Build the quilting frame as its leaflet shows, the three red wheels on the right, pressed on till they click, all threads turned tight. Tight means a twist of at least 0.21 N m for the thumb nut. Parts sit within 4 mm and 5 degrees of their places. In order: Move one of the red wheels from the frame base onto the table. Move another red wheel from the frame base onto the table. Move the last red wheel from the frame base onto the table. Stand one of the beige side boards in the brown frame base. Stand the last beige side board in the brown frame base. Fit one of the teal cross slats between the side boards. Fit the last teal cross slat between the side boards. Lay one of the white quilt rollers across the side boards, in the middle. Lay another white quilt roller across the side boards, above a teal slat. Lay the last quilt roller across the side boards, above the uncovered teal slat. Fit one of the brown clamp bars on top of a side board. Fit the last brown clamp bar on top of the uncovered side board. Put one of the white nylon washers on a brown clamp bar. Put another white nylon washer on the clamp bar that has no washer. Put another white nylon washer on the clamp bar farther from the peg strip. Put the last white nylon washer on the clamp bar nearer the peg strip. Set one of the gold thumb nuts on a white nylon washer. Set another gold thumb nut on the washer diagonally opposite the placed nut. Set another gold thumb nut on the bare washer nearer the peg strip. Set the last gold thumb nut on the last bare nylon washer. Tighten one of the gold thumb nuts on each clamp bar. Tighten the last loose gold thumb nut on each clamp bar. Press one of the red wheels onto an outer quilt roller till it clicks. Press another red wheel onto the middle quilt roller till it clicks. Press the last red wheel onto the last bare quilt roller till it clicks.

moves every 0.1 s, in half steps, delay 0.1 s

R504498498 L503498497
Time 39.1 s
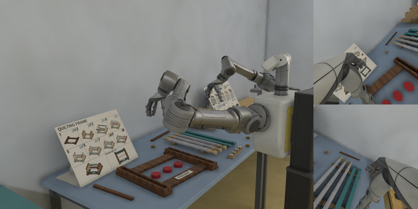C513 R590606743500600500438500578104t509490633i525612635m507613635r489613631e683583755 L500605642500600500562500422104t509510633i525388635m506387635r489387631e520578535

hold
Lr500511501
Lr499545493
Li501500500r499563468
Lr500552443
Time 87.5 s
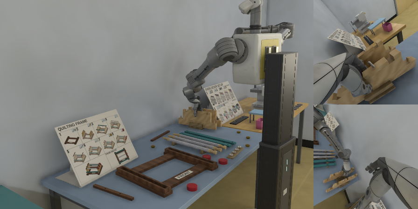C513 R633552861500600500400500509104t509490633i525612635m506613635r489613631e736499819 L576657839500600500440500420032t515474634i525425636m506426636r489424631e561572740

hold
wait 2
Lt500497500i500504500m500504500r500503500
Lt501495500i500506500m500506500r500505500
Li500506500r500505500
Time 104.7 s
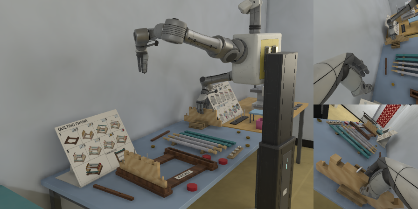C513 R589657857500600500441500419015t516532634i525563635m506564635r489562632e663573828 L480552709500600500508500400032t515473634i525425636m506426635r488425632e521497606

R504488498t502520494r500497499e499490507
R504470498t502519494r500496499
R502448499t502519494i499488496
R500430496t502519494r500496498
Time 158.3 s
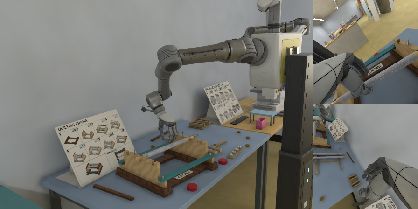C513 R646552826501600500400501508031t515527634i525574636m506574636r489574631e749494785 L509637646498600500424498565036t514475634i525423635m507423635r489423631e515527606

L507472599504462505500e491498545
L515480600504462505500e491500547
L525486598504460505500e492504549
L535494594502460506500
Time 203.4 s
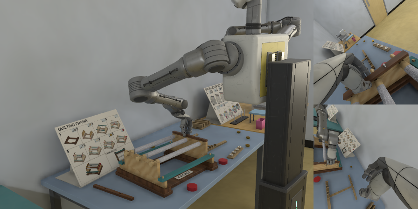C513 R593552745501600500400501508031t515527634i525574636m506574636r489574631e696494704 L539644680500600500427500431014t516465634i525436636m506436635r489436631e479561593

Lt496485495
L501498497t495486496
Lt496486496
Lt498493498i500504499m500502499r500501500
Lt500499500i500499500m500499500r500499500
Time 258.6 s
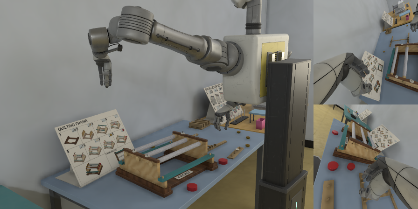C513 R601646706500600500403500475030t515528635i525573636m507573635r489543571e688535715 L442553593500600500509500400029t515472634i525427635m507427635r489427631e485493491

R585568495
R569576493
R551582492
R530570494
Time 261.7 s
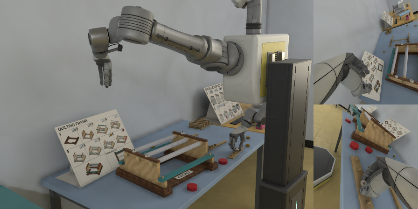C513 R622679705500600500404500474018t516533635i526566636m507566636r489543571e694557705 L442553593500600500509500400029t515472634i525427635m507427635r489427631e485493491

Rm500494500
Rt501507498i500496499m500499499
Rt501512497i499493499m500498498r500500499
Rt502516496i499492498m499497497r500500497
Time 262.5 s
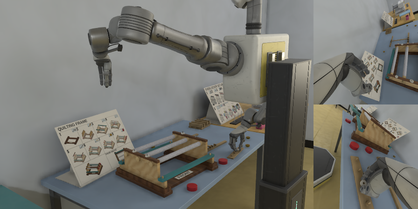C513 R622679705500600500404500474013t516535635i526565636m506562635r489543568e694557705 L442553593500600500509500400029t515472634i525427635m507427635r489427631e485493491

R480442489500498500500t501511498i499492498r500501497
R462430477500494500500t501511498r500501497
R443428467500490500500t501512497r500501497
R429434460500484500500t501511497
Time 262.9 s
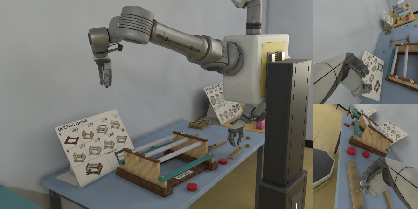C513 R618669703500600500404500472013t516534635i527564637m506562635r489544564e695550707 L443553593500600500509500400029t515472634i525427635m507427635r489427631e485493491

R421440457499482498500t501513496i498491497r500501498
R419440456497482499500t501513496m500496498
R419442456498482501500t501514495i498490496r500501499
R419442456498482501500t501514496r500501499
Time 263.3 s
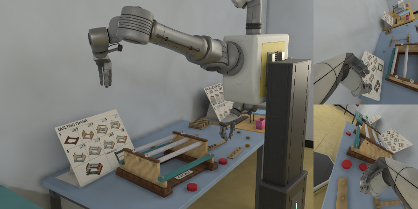C513 R602656694500600500408500461013t516535635i527564637m506562635r489545561e685544714 L442553593500600500509500400029t515472634i525427635m507427635r489427631e485493491

R421442455500482500500t501513497i498491497m500497499
R419442456500482500500t501511497m500498499
R418442454498482501500t501511497i498492497
R416444455498482501500t501512497i497491497
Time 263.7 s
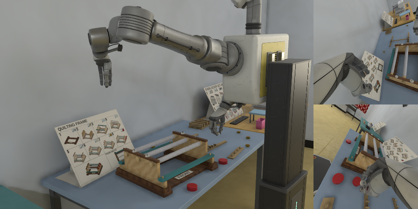C513 R585644686500600501414500449013t516535635i527564636m506562635r489546560e671540722 L442553593500600500509500400029t515472634i525427635m507427635r489427631e485493491

R415446457500482500500t501511497i498492497
R415450457499482498500t501511497
R413458456499482498500t501511497
R413470456500482500500t501511497
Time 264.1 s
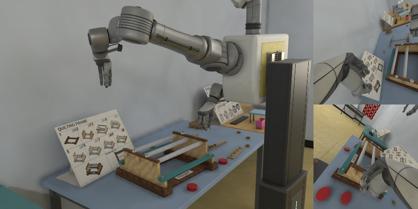C513 R567633676500600500421500439013t516534635i527564636m506562635r489546560e651535727 L442553593500600500509500400029t515472634i525427635m507427635r489427631e485493491

R426494463500484500500t501511497e390486502
R446518475498488501500t501512497
R473536487t501513496i498491497m500497499
R493538494501498502500t501514496i497490497
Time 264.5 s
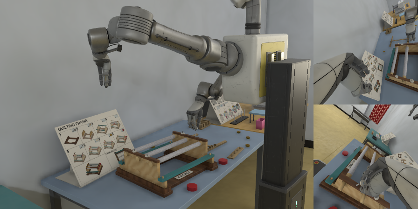C513 R551632669501600500429501430013t516534635i527564636m506562635r489546560e629532728 L442553592500600500509500400029t515472634i525427635m507427635r489427631e485493491

R506524498t501515496
Rt500511497i498491497m500498499
R504500500t500510497
Rt500510497
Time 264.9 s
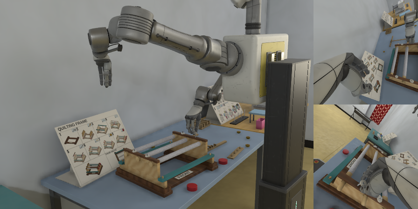C513 R550637668501600500429501429013t516535635i526565636m507563635r489546560e627537727 L442553593500600500509500400029t515472634i525427635m507427635r489427631e485493491

Rt500511497
Rt500511497
Rt500511497r500500501
R504498500t500511497
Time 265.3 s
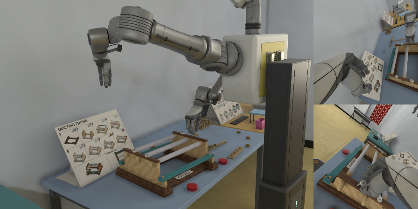C513 R550637668500600500429501429013t516534635i526564636m507562635r489546560e628537727 L442553592500600500509500400029t515472634i525427635m507427635r489427631e485493491

Rt500511497
Rt500511497
Rt500511497
Rt500511497
R506502498t500511497
R508506492t500511497
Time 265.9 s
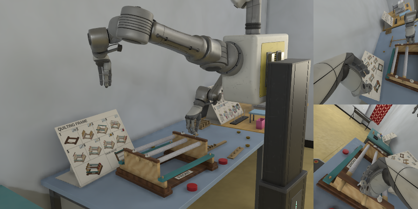C513 R550637668500600500429501429013t516534635i526564636m507562635r489546561e628537727 L442553593500600500509500400029t515472634i525427635m507427635r489427631e485493491

R510508492t500511497
R507506495t500511497
R504508498498500501500t500511497
R502510499t500511497
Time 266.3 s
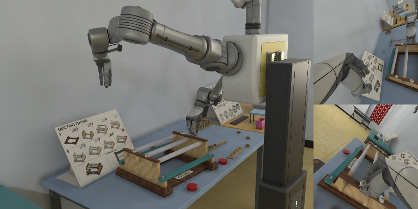C513 R551638667500600500429501429013t516534635i526564636m507562635r489546561e629540727 L442553593500600500509500400029t515472634i525427635m507427635r489427631e485493491

R504508498t500511497
Rt500511497
Rt500511497
Rt500511497
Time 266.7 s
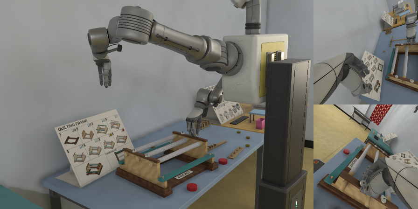C513 R551640667500600500429500429013t516534635i526564636m507562635r489546561e629541726 L442553593500600500509500400029t515472634i525427635m507427635r489427631e485493491

Rt500511497
R503504501t500511497
R503516501t500511497
R502518499t500511497
R504510498t500511497
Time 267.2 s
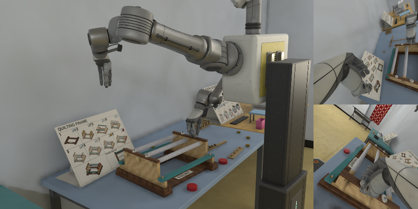C513 R551642667500600500429500429013t516534635i526564636m507562634r489546561e628542726 L442553592500600500509500400029t515472634i525427635m507427635r489427631e485493491

Rt500512497
Rt500513496i498490497r500500499
Rt500515496m500498500
Rt500507499i499495499m500499500
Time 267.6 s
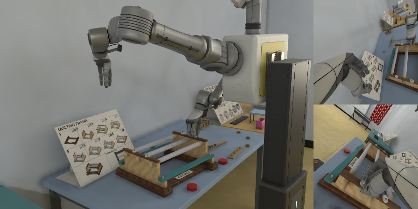C513 R551643667500600500429500429013t516534635i527564636m507562634r489546561e628543726 L442553592500600500509500400029t515472634i525427635m507427635r489427631e485493491

Rt500499500i499500500m500499500r500500501
Ri500500499m500501500
Rt500499500i500501500
Ri500501500m500502500
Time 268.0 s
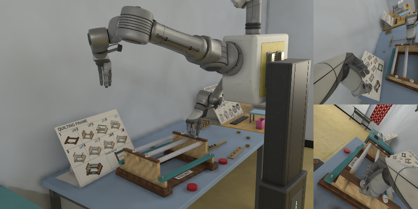C513 R551643667500600500429500429016t515532635i527565636m507563634r489546561e628543726 L442553592500600500509500400029t515472634i525427635m507427635r489427631e485493491

Rt500499500i500501500m500502500
Rt499496499i500505499m500505500
Rt499495499i500507499m500509500r500498505
R502498499t500497500i499506500m500508501r500497507
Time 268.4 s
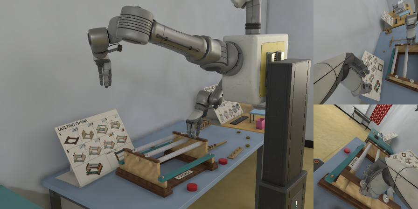C513 R551643667500600500429500429022t515530635i527569635m507567634r489546561e628543726 L442553593500600500509500400029t515472634i525427635m507427635r489427631e485493491

Rt500499500m500504501r500498507
Rr500499505
Rm500499500r500500503e510514498
Re526534494
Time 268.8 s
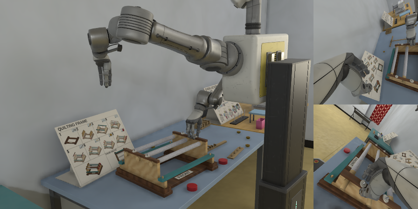C513 R551643667500600500429500429029t515528635i526573636m507573635r489543570e628543726 L442553593500600500509500400029t515472634i525427635m507427635r489427631e485493491

Ri500499500e537546491
Re541556485
Re544564480
Re544568475
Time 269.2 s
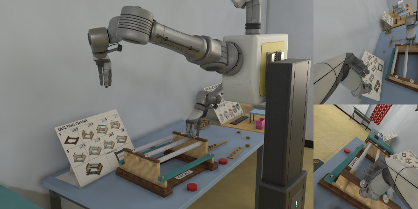C513 R551643667500600499429500429028t515528635i526572636m507573635r489543571e636552724 L442553593500600500509500400029t515472634i525427635m507427635r489427631e485493491

Re542572470
Re539576464
Re534572462
R504500500
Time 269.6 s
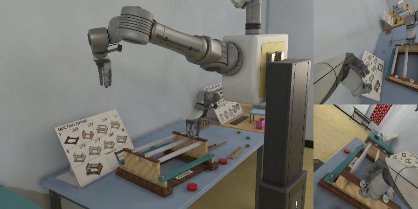C513 R551643667500600499429500429028t515528635i526572636m507573635r489543571e645567718 L442553593500600500509500400029t515472634i525427635m507427635r489427631e485493491

Re506516489
hold
hold
hold
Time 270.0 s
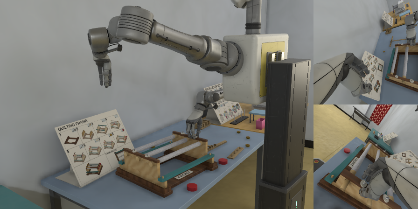C513 R551643667500600500429500429028t515528635i526572636m507573635r489543571e648573715 L442553593500600500509500400029t515472634i525427635m507427635r489427631e485493491

R502478499t500498500i500503500m500503500
R504458500
R513444510t500498500
R524442522
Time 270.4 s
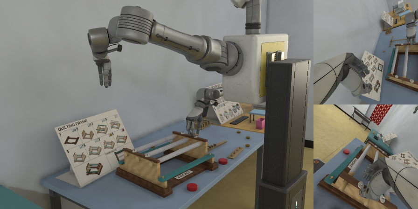C513 R551638668500600500429500429032t515527635i526575636m507575635r489543571e648571716 L442553593500600500509500400029t515472634i525427635m507427635r489427631e485493491

R549456545
R570480564500502500500
R584502571500508500500
R590514571500512500500
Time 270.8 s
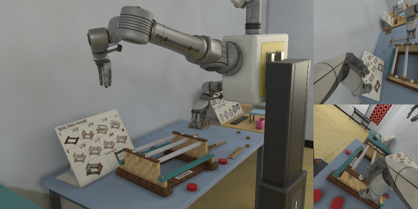C513 R562630678500600500428500430033t514526635i526575636m507575635r489543571e658559720 L442553593500600500509500400029t515472634i525427635m507427635r489427631e485493491

R593522567500514500500
R591524564500516500500
R593528561499516498500
R594530559499516498500
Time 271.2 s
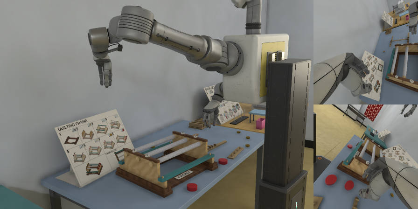C513 R581635692499600500421499439033t514526635i526575636m507575635r489543571e676549717 L442553593500600500509500400029t515472634i525427635m507427635r489427631e485493491

R595532556502516499500
R597532555502516499500
R598534553502516499500
R595536551500516500500
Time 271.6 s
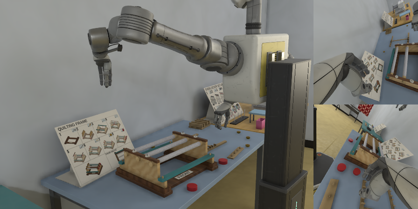C513 R598641703500600500415500447033t514526635i526575636m507575635r489543571e689539713 L442553593500600500509500400029t515472634i525427635m507427635r489427631e485493491

R596538549500516500500
R596540549499516498500
R595542547501516497500
R593546546502516499500
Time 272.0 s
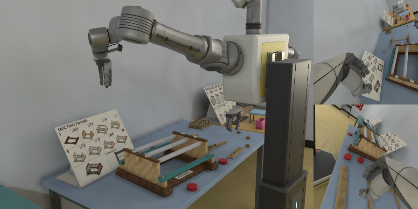C513 R620650715500600500409500459033t514526635i526575636m507575635r489543571e696534709 L442553593500600500509500400029t515472634i525427635m507427635r489427631e485493491

R592552544502516499500
R589556541500516500500e518538480
R577564535500514500500e511550480
R562568530501512497500
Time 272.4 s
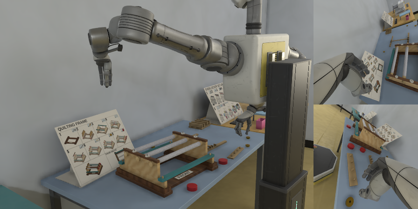C513 R638662724499600500405499470033t514526635i526575636m507575635r489543571e702540704 L443553593500600500509500400029t515472634i525427635m507427635r489427631e485493491

R539564516
R516548506
R502526499
hold
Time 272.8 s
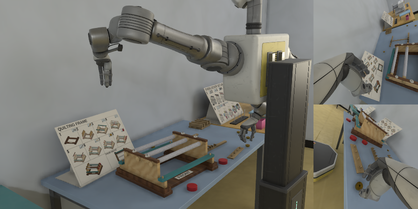C513 R645673728500600500404500473033t514526635i526575636m507575635r489543571e702551701 L443553593500600500509500400029t515472634i525427635m507427635r489427631e485493491

hold
hold
hold
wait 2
R499498498
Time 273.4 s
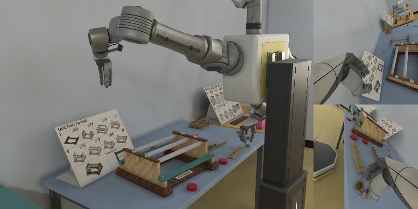C513 R645674728501600501404501473033t514526635i526575636m507575635r489543571e702552701 L442553593500600500509500400029t515472634i525427635m507427635r489427631e485493491

hold
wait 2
R502512499
R502526499499502503500
R501534497
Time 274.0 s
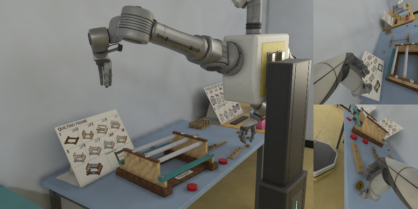C513 R645676728500600500404501473033t514526635i526575636m507575635r489543571e701553701 L442553593500600500509500400029t515472634i525427635m507427635r489427631e485493491

R501530497
R502518499
hold
hold
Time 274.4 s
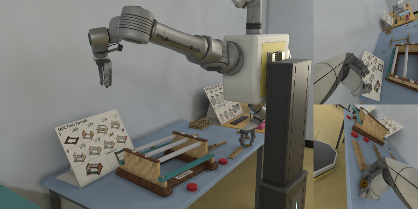C513 R645681728499600500403499474033t514526634i526575636m507575635r489543571e700560699 L442553593500600500509500400029t515472634i525427635m507427635r489427631e485493491

hold
Rt501505500i500495500m500496500
Rt501507500i500494500m500495500
Ri500494500m500495500
Rt501505500i500494500m500495500
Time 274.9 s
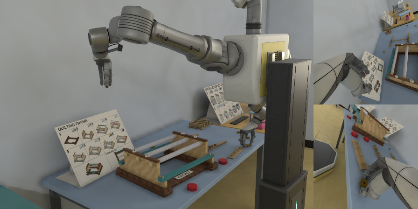C513 R645681728500600500403500474024t515531635i526570636m507571635r489543571e700560699 L442553593500600500509500400029t515472634i525427635m507427635r489427631e485493491

Rt500500499i500498500m500495500
Ri500499499m500495500
Rm500495500
Rt501505499i499496499m500499499
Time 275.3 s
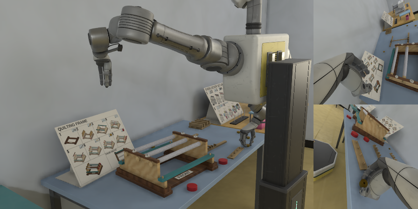C513 R645681728500600500403500474022t515530634i526569636m507566636r489543571e700559699 L442553593500600500509500400029t515472634i525427635m507427635r489427631e485493491

Rt501510498i499493499m500499498r500500499
Rt501511498m500498498r500500497
R499488498t501510498
R499470498t501509498r500500497
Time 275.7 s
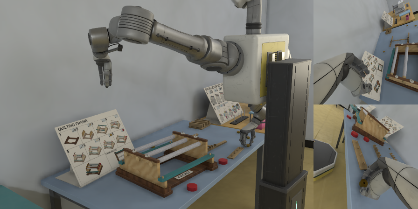C513 R645681728500600500403500474020t515531634i526568636m507566635r489543570e700560699 L442553593500600500509500400029t515472634i525427635m507427635r489427631e485493491

R490452498t501509498r500500497e506454515
R471438493t501509498r500500497e501442523
R448430489e493438529
R428428484t501510498i499493498m500497499r500501497e482440534
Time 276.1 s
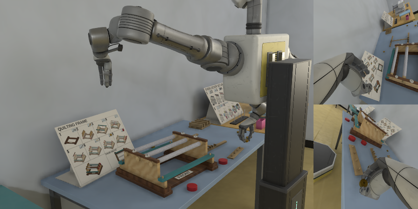C513 R642673727500600500403500474019t515532634i526568636m507566635r489544566e701551702 L443553593500600500509500400029t515472634i525427635m507427635r489427631e485493491

R415432479t501511498i499492498m500496499
R410438477t501512497r500501497
R410442472t501512497r500501498
R410444470t501512496i498492497r500501498
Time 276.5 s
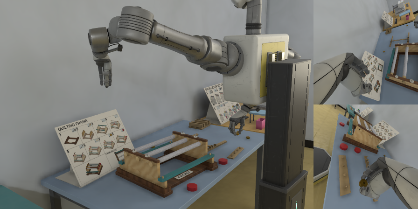C513 R623657723500600500403500474019t515532634i526568636m507566635r489545562e696539709 L442553593500600500509500400029t515472634i525427635m507427635r489427631e485493491

R410446466t501512497r500502499
R406448461
R406450457
R410454455
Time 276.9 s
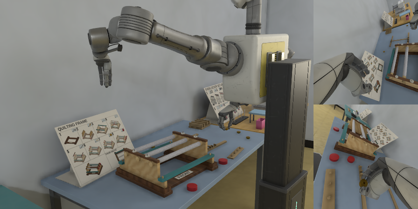C513 R604646716500600500404500474019t515532634i526568636m507566635r489547560e689534714 L442553593500600500509500400029t515472634i525427635m507427635r489427631e485493491

R410456455
R409458453t501512497
R408460451
R409460449t501512497
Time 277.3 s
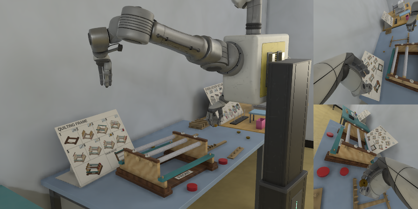C513 R585638706500600500403500474019t515532634i526568636m507566635r489547560e686543714 L442553593500600500509500400029t515472634i525427635m507427635r489427631e485493491

R411462446t501512497
R413464443t501512497
R414466438t501512497
R415468436t501512497
